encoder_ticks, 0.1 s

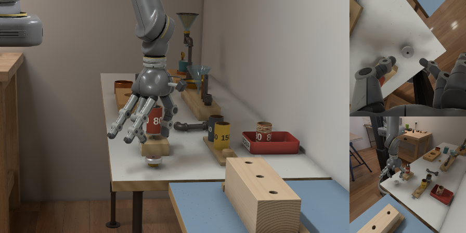R joints 36 49 -14 103 13 34 74, 430 -402 916, 1 -1 -100, -84 -54 0, 61, tips 0 -43 176, 30 125 157, 0 41 178, -30 125 157. Torso joints 905. Camera 56 -1859 1330, 28 93 -24, 96 -28 3
2459,2611,1888,3215,2199,2436,2891,61,0,-43,176,30,125,157,0,41,178,-30,125,157,905

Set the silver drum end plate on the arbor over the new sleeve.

2466,2636,1893,3199,2205,2435,2887,62,0,-43,176,30,124,158,0,42,178,-30,124,158,905
